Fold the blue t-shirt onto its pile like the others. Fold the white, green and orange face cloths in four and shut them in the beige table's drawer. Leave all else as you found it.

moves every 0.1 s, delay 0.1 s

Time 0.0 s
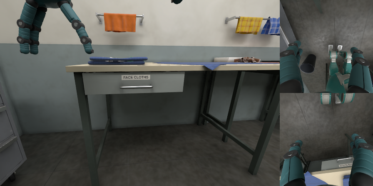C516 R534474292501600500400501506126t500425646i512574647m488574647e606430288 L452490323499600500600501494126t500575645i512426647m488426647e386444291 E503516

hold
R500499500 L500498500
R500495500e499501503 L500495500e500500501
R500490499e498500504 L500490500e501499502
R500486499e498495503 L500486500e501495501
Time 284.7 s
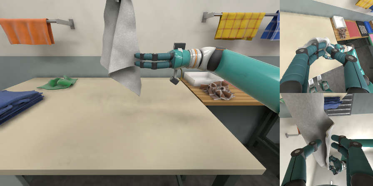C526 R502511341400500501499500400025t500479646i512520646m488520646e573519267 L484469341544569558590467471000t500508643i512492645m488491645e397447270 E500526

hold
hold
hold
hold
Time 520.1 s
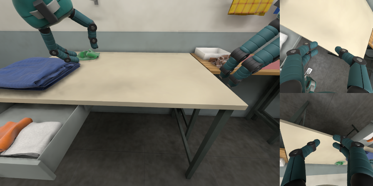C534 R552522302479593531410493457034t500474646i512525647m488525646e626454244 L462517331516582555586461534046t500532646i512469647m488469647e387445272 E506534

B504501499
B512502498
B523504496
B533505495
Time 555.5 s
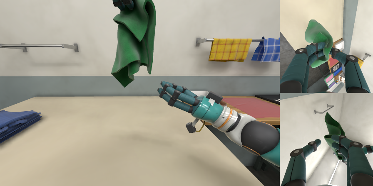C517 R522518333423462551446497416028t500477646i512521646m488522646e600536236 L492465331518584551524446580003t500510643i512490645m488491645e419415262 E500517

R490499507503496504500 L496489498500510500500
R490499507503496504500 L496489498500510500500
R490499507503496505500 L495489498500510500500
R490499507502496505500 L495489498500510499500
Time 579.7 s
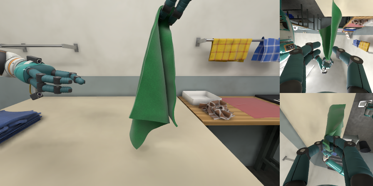C517 R517475320461589523499524403000t500494643i512506644m488506645e599427263 L456514323596522481520500598030t500524646i512477647m488477647e387480264 E500517

hold
hold
hold
hold
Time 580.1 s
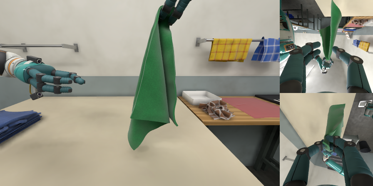C517 R517475320461589523499524403000t500494643i512506644m488506645e599427263 L456514323596522481520500598030t500524646i512477647m488477647e387480264 E500517

hold
hold
hold
hold
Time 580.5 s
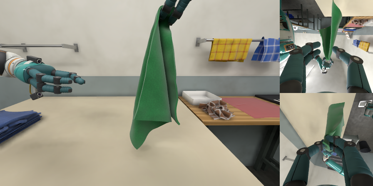C517 R517475320461589523499524403000t500494643i512506644m488506645e599427263 L456514323596522481520500598030t500524646i512477647m488477647e387480264 E500517

hold
hold
hold
hold
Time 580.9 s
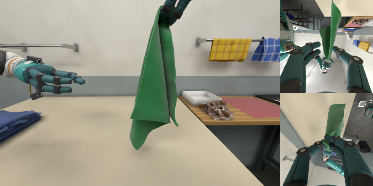C517 R517475320461589523499524403000t500494643i512506644m488506645e599427263 L456514323596522481520500598030t500524646i512477647m488477647e387480264 E500517

hold
hold
hold
hold
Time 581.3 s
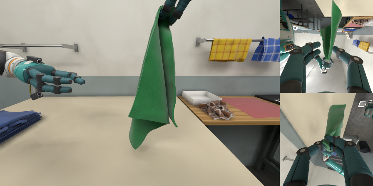C517 R517475320461589523499524403000t500494643i512506644m488506645e599427263 L456514323596522481520500598030t500524646i512477647m488477647e387480264 E500517

hold
hold
hold
hold
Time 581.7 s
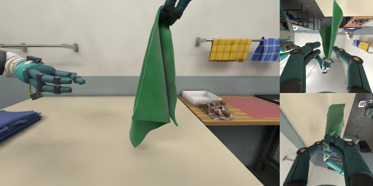C517 R517475320461589523499524403000t500494643i512506644m488506645e599427263 L456514323596522481520500598030t500524646i512477647m488477647e387480264 E500517

L502502497500499499500
L505504492500497498500
L508507487500495497500
L511508484500494497500
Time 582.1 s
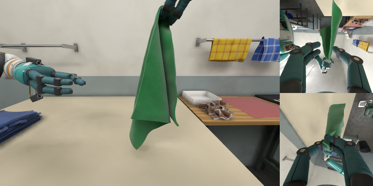C517 R517475320461589523499524403000t500494643i512506644m488506645e599427263 L457515321596521483518500598030t500524646i512477647m488477647e386480262 E500517

L512509482500493496500e485501483
L512509482500493496500i500501500m500501500
L512509483499492496500
L513509483499492495500
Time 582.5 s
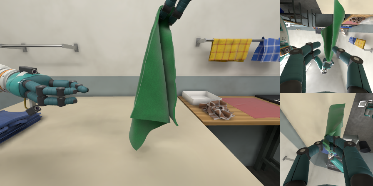C517 R517475320461589523499524403000t500494643i512506644m488506645e599427262 L462519314599515493508499600030t500524646i512477647m488477647e379481255 E500517

L513509483500492495500
L514509484500491495500t500499500
L514509485500490494500
L515509487500490494500
